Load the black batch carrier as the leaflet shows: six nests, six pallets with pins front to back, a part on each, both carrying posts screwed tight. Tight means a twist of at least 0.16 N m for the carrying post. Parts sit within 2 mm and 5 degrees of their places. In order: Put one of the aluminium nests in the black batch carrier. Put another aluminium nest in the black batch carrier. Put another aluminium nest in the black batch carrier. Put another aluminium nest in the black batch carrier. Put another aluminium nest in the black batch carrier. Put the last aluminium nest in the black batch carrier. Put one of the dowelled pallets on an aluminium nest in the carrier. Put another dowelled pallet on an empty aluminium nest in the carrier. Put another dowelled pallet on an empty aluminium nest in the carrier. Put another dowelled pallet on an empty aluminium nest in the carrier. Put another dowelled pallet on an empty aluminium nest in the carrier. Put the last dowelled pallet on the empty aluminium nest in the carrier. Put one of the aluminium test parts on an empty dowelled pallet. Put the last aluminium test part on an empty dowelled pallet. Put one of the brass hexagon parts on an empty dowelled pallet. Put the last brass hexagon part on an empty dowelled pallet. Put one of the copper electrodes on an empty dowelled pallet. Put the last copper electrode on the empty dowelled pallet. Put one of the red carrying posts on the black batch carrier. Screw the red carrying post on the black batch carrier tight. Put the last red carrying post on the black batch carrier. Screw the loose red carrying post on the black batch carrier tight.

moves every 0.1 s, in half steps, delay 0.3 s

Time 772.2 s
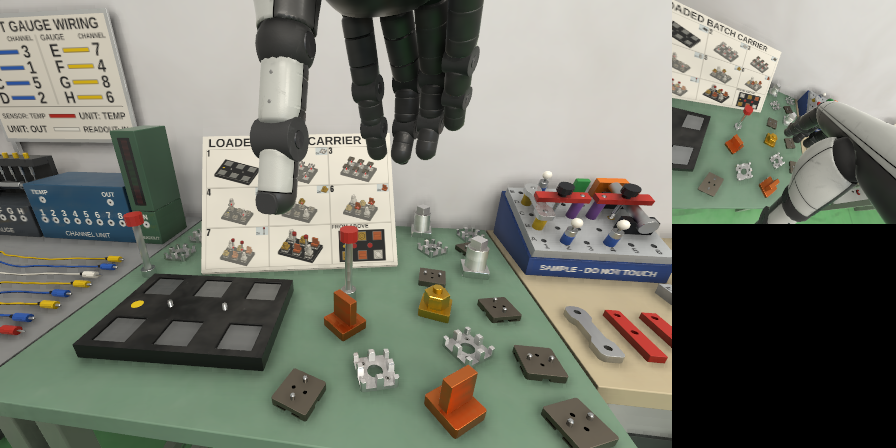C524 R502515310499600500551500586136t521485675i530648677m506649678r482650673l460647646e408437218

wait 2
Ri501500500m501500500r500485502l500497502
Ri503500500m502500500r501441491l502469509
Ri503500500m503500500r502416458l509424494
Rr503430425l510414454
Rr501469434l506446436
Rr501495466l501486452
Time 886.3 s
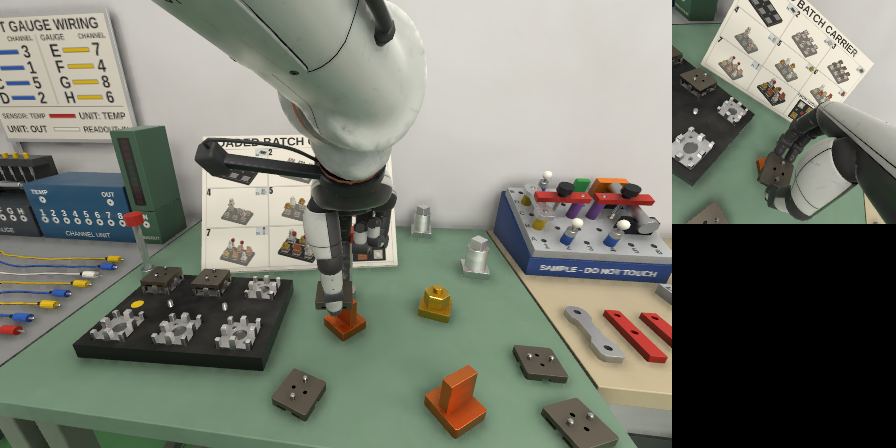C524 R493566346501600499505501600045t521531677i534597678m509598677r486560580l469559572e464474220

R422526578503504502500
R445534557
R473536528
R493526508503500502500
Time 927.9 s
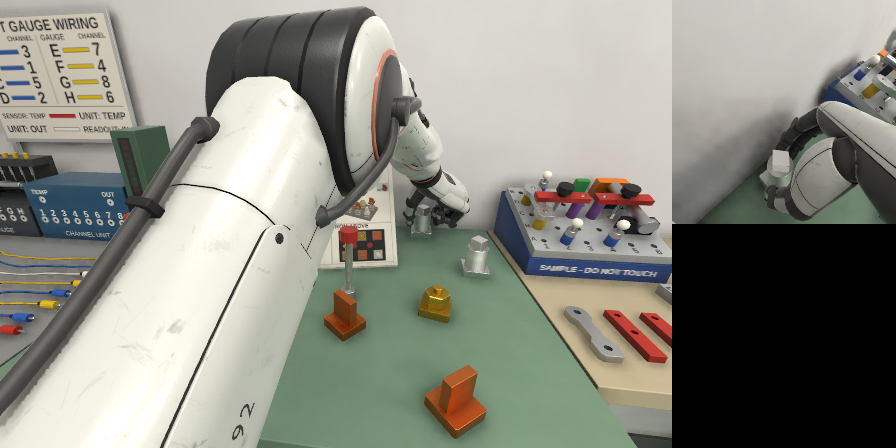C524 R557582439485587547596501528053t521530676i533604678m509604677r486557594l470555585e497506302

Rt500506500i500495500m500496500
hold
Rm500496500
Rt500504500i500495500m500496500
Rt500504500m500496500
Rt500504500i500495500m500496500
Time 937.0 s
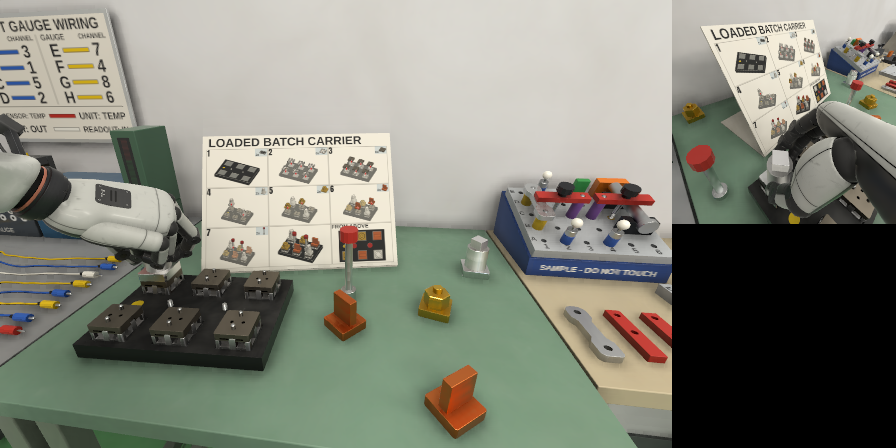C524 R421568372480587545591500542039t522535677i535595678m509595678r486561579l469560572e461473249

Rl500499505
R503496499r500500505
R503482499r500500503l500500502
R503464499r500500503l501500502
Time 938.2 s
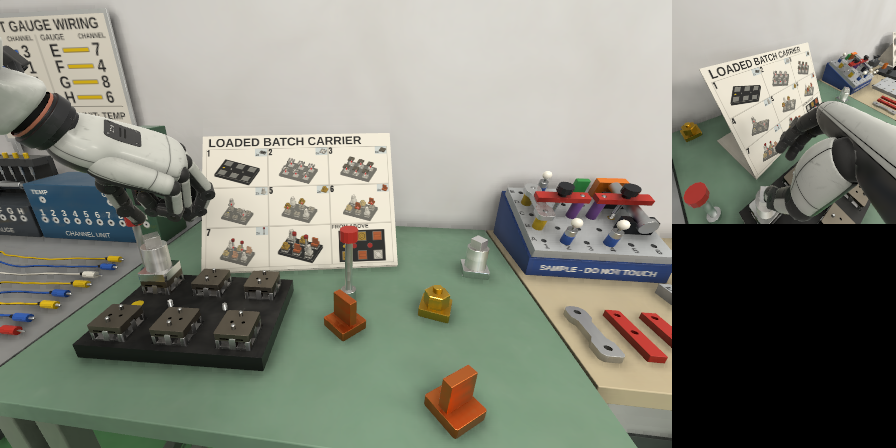C524 R431548373480589541590500543054t522529677i534604678m509604678r486557594l469556584e467472242

R626490516491500492500
R626494516491500492500
R626496516491500492500
R625500518491500492500
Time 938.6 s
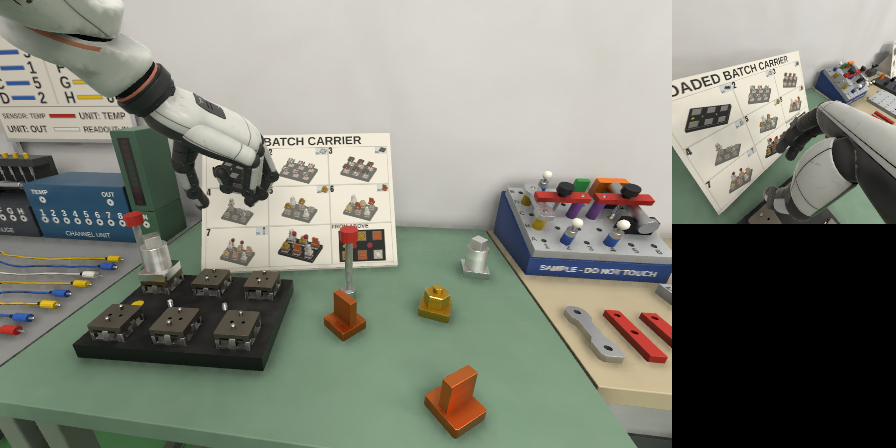C524 R458544377482593533589501545054t522529677i534604678m509604678r486557594l469555584e470472238

R625500518491500492500
R627500519489500491500
R625498518491498492500
R624500517491498491500
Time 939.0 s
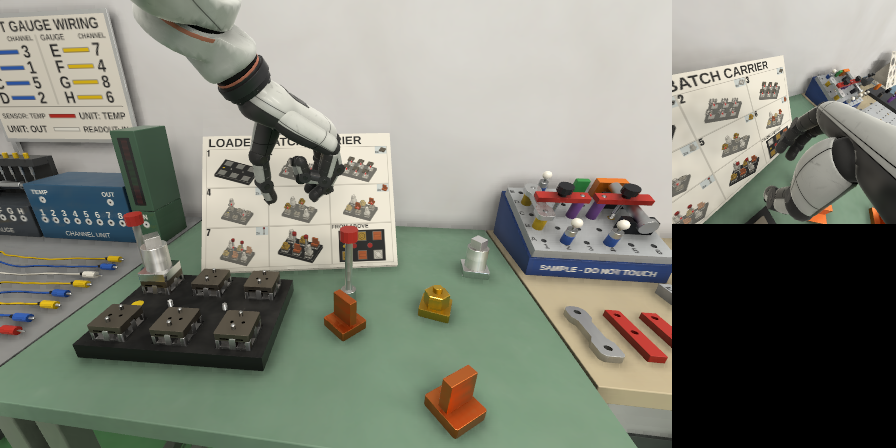C524 R485544380485596525589502546054t522529677i534604678m509604678r486557594l469555584e469472240

R627500519491500491500
R624500519491500492500
R625502518491500492500
R624506517491500491500
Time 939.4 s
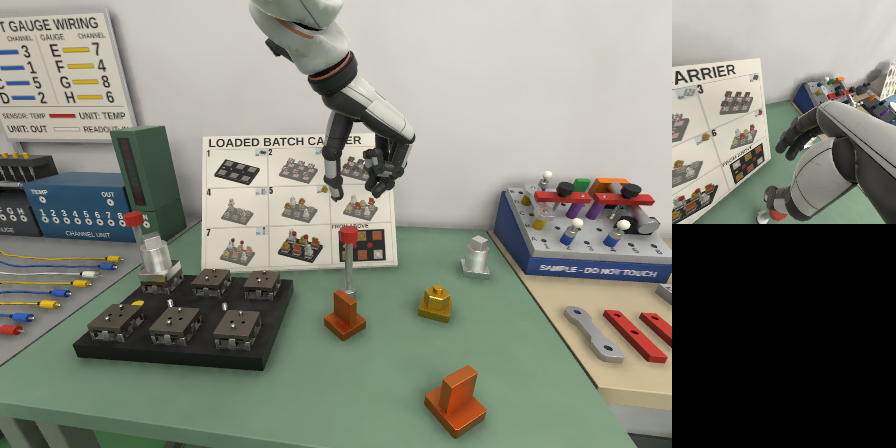C524 R513544384489598517588502548054t522529677i534604678m509604678r486557594l469555584e472473250

R625514518491500491500
R621522517491498491500
R618534518491498491500
R612548517492500493500
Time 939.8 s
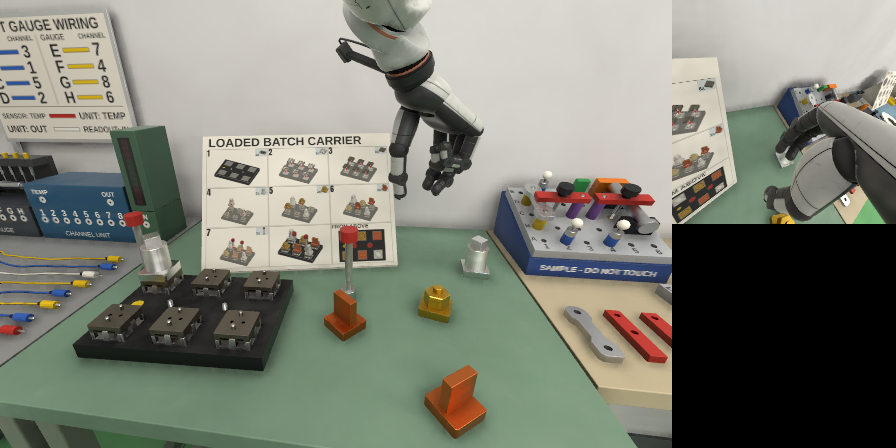C524 R541544388493599508587502549054t522529677i534604678m509604678r486557594l469555584e480477264

R589568513494500494500
R564578508497500494500
R535566503
R512544502
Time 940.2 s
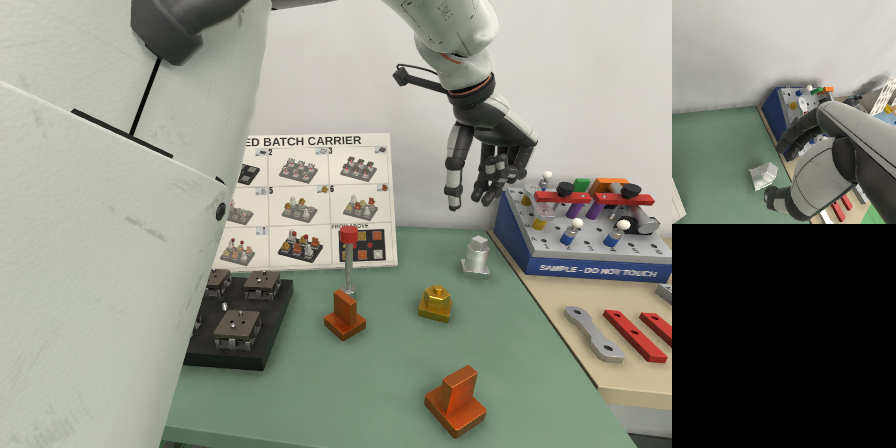C524 R568555391496600500586503550054t522529677i534604678m509604678r486557594l469555584e494487280

R500522500
hold
hold
hold
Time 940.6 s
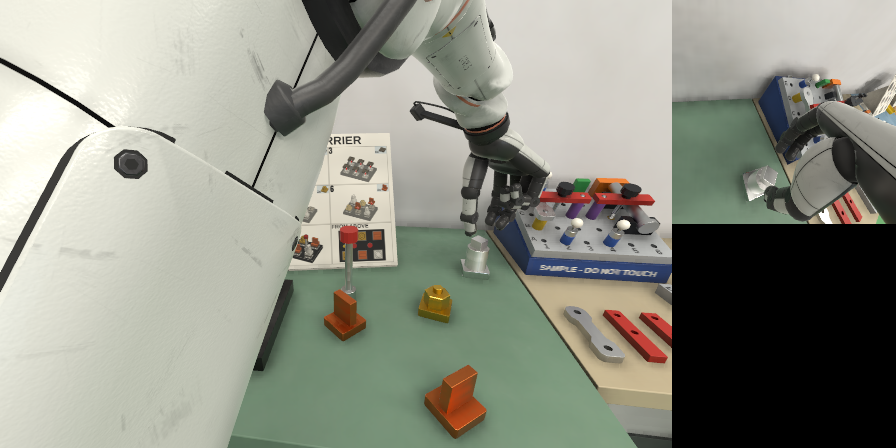C524 R573566392498600499586502550054t522529677i534604678m509604678r486557594l469555584e496489282

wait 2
R497498498
hold
R497498498
hold
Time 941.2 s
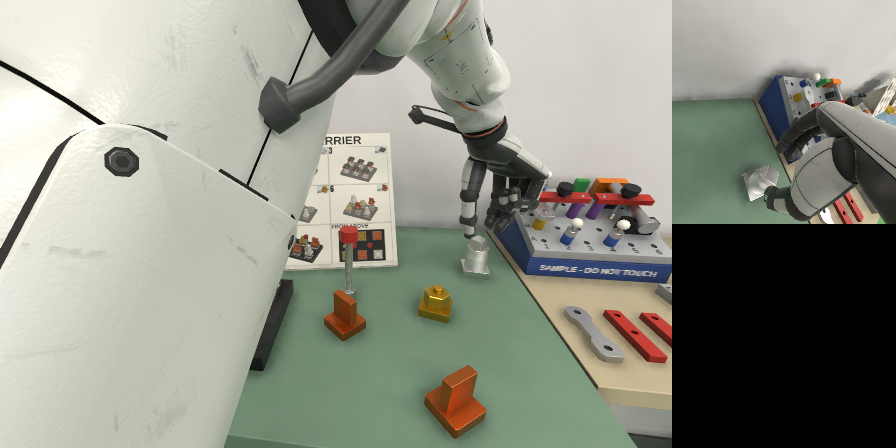C524 R573566392499600500586501550054t522529677i534604678m509604678r486557594l469555584e496489282

hold
hold
R498512499
R498530499498500499500
R498548499499498497500
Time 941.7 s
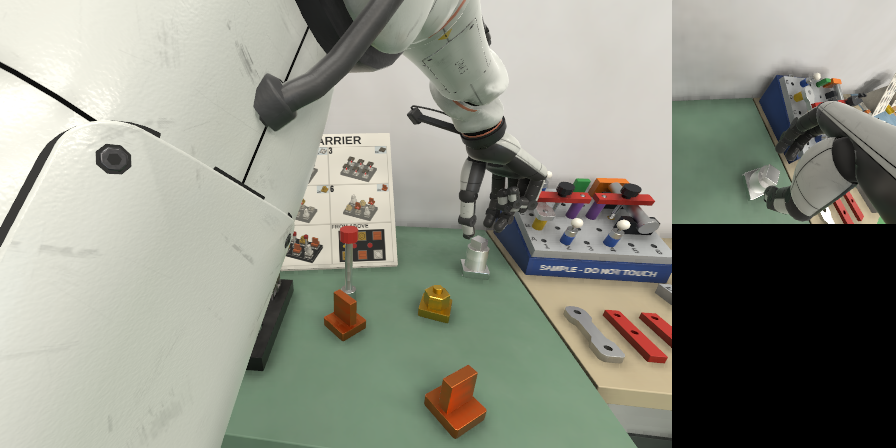C524 R573566392499600500586501550054t522529677i534604678m509604678r486557594l469555584e496489282

R499556497
R499550497
R499536497
R499518497
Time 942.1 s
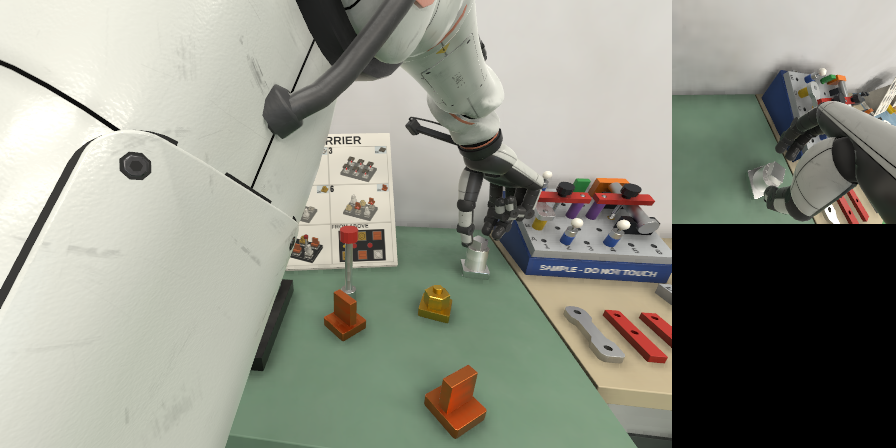C524 R572572392500600499586501551054t522529677i534604678m509604678r486557594l469555584e496489283

hold
hold
hold
Rt500503500i500496500m500497500
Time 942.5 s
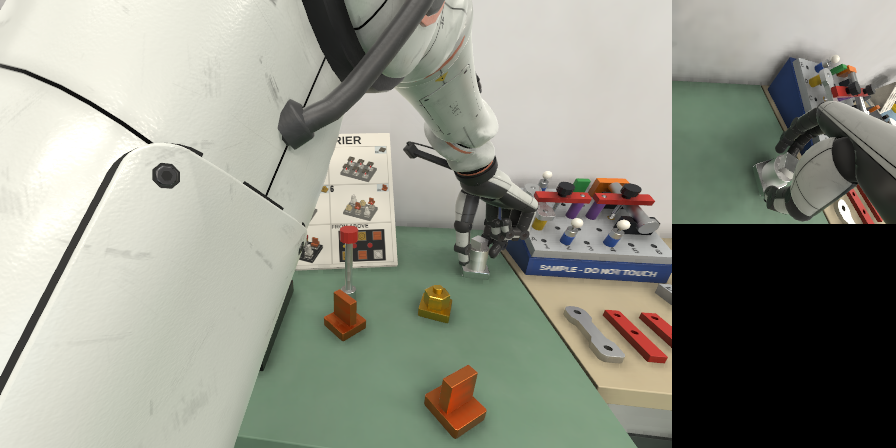C524 R572581392500600499586501551054t522529677i534604678m509604678r486557594l469555584e497490284

Rt500505500i500494500m500495500
Rt500505500i500494500
Rt500504500i500494500m500495500
Rt500504500i500494500m500495500
Rt500504500i500494500m500495500
